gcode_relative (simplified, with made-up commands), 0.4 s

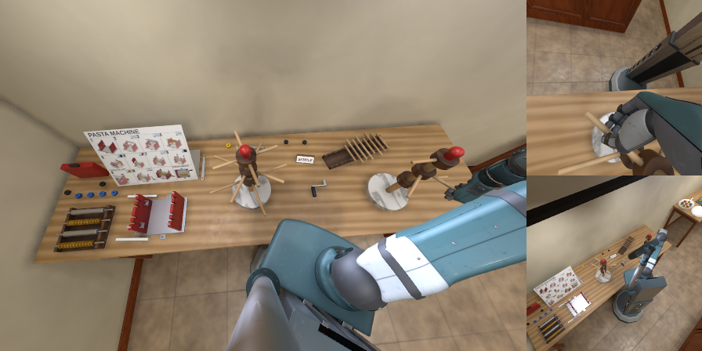R 533 -336 1099, 57 -16 -80, -77 22 -59, 7, tips 17 35 124, 23 57 125, 7 57 125. Base. Camera -6 199 1737, 38 19 -90, 45 -89 0

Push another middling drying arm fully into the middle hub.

G91 G1 X2.7 Y-0.4 Z0.6 A-0.2 B0.1 C1.5 S0.0
M100 (thumb) 1.2 11.6 -5.1
M100 (index) -1.2 -5.5 -3.1
M100 (middle) -0.3 -6.4 -3.0
